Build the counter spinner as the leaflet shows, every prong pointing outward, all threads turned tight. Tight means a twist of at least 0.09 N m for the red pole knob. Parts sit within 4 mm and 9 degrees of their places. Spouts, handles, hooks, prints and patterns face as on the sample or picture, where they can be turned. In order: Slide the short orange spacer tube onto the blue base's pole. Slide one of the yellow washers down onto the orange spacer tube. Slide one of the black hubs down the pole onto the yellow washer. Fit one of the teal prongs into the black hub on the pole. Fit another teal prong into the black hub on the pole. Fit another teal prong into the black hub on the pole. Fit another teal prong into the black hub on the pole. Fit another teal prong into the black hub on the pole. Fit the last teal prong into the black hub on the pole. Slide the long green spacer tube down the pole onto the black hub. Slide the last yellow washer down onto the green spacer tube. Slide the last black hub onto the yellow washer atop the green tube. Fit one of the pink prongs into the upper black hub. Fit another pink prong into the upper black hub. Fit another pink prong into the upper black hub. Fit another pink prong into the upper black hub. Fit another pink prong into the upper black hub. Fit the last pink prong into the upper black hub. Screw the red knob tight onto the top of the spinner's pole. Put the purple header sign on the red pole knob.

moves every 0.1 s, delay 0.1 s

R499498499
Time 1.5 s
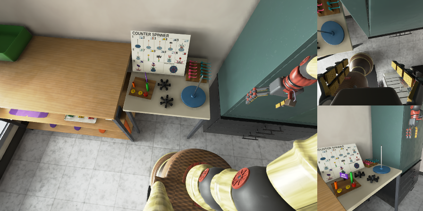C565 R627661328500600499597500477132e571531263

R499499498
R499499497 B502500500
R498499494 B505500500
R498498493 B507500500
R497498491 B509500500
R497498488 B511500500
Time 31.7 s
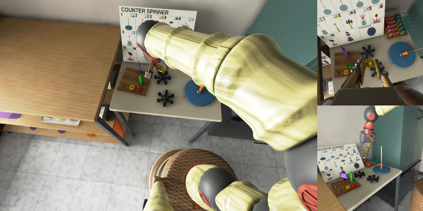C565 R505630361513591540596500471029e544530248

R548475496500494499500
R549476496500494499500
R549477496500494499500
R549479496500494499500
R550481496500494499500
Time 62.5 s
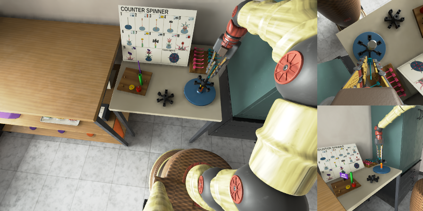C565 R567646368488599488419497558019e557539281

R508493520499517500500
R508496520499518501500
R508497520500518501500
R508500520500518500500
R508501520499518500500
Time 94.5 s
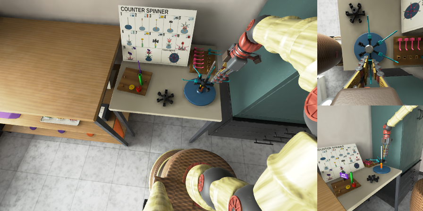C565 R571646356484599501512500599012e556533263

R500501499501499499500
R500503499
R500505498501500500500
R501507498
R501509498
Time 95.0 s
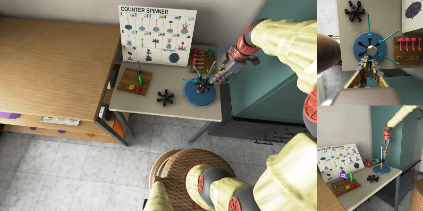C565 R570649356485599503511499599012e556533263

R500511498
R500512497
R500513497
R501515496
R500519496
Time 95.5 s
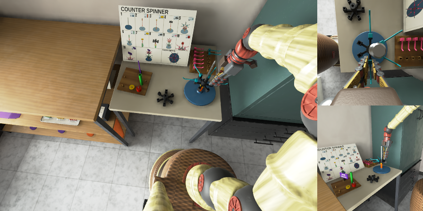C565 R571653356484599504511498599012e557534265

R500519496
R500519496
R500518496
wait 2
R500516496
R500513497
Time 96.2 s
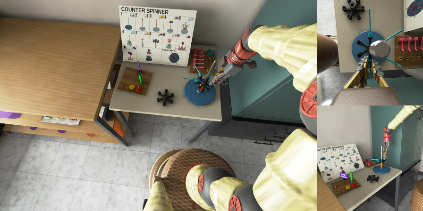C565 R571653357485599504511497599012e557534266

R500507497
R501501499499499499500
R501498501499493499500
R501496504500487499500
R501496505500484500500
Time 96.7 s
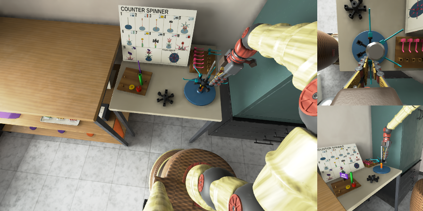C565 R571653356485599502504499600012e557534266

R500496505500482500500
R500498506500481500500
R500498507500481500500
R499499507501481500500
R498498506501481501500
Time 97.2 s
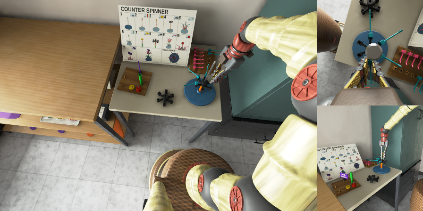C565 R571653360486599496470499595012e558536272

R497498505500481501500
R497498506500481500500
R497499506500481500500
R497499505501481500500
R496498505501481500500
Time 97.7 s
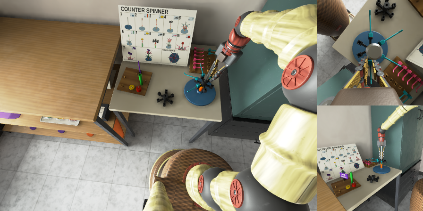C565 R569653364487599491438499579012e558537277

R495498504500482500500
R496499504500484501500
R497499503500486501500
R498498501500491500500
R499498500500495500510
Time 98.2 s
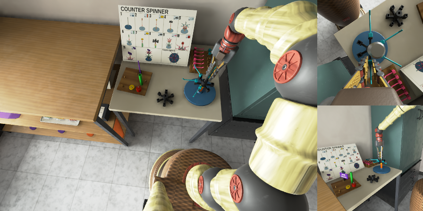C565 R566653366490599488418499557012e557539281

R500498499501498500507
hold
hold
hold
hold
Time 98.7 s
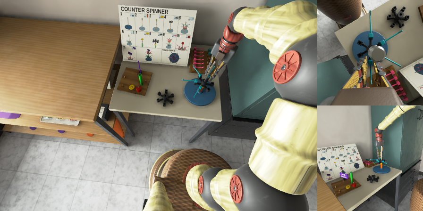C565 R566652367490599488416498555019e557539281

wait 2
R500497499
R501494499
R501487500
R502481502500501500500
R504480511499506500500
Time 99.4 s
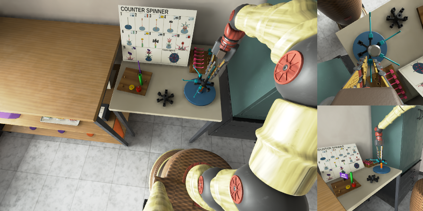C565 R566649367490599488416498555019e557538280

R507484521499511501500
R509490529499514501500
R509496531499517501500
R509500531499518500500
R509503530500519500500
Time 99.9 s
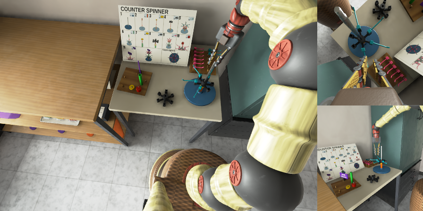C565 R570644380487598489432499573019e559541289

R509505530500519500500
R509506530500518501500
R509508530500518501500
R509509529500519501500
R508510528500519501500
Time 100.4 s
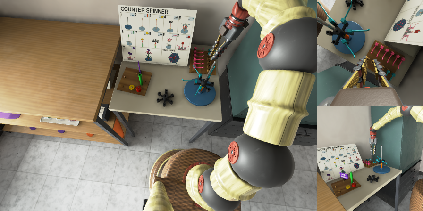C565 R574648397483598492461501592019e564550302

R509511529501518500500
R509512529501518500500
R509512528501519501500
R508513527501518501500
R508512526500517501500
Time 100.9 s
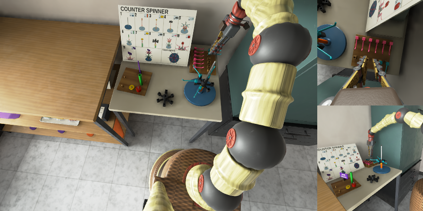C565 R579655413480598498495501600019e568560314

R507512522500513501500
R506510518501508500500
R504507510501504500500
R502503504
hold
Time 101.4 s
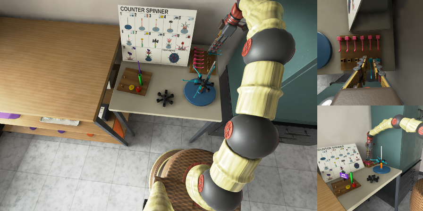C566 R581661423479598501512502599019e570569322

R500498499501500500500
hold
hold
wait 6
R501500499
R501502499
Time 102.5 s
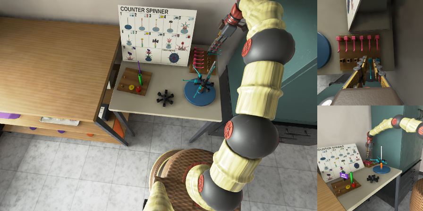C565 R581661423479598502512501599019e570569322

R500507498
R500512498
R500514499
R501512499
R501507499
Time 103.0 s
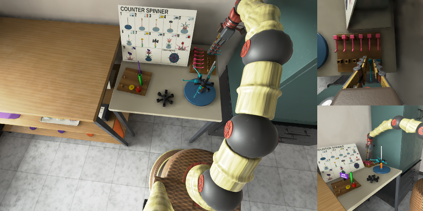C565 R581667423479598502512501599019e571571323

R501502499
R500500499
R500499498500500500480
hold
hold
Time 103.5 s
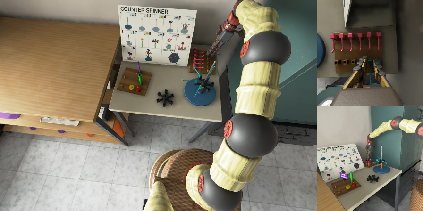C565 R581669423479598501512501599019e571572323

hold
hold
hold
hold
hold
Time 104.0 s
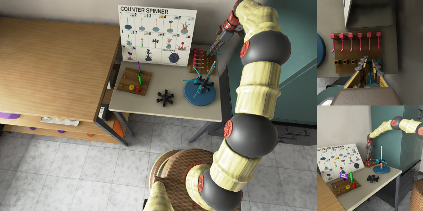C565 R581669423479598501512501599013e571572323

hold
hold
hold
hold
R501496499
R501494499
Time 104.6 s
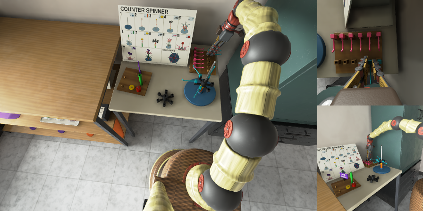C565 R581669423479598501512501599012e571572323

R501488498
R501481498
R501473495
R499469490
R495468479
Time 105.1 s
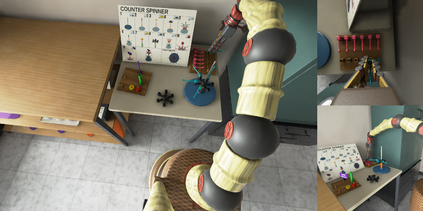C566 R581661422479598502512501599012e570569321

R492468468
R490471459499499499500
R490474455
R490480452498499499500
R491484451
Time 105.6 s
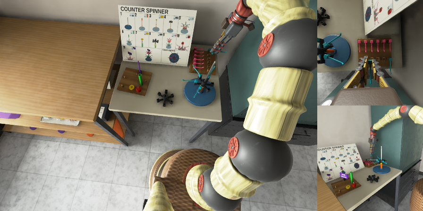C565 R577646403481598502512500599012e566552305

R491488449498499499500
R492491448
R494494448498499499500
R495498447
R496503449498499500500
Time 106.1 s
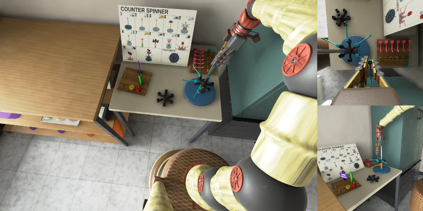C565 R572641377482598500510502599012e561538283

R496506453498499500500
R498508463
R499508474
R500506485
R500504493
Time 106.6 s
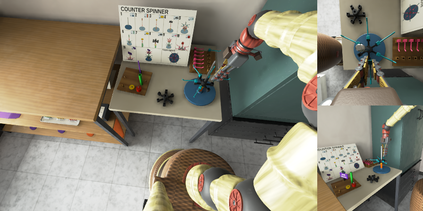C565 R571645357482598498510503599012e557533267

hold
hold
hold
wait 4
R500499499500500499500
R500500499
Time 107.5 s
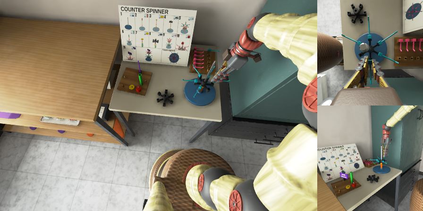C565 R571646356482598498509504599012e557533266

R500501498501500499500
R501503498
R501505498501500500500
R501508499
R500510499
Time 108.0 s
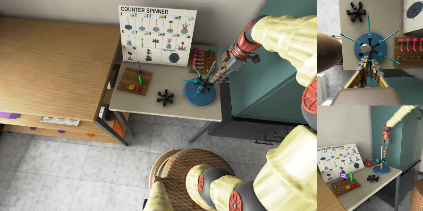C565 R571648356484599499509503600012e557533266

R500511497
R500512497
R501513496
R501515496
R500518496
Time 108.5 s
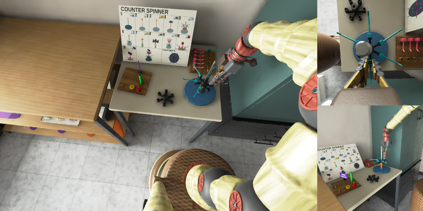C565 R571653357483599500510502600012e558534268

R500519497
R500520497
hold
hold
hold
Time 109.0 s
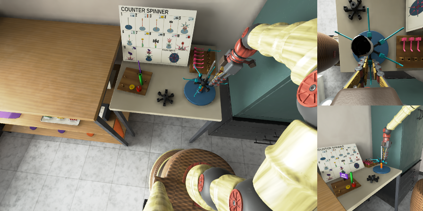C565 R571655357484599500509502600013e558535270

R500511496
R500509496
R500503497
R500497498499499500500
R501494501500494500500
R501493504500488500500
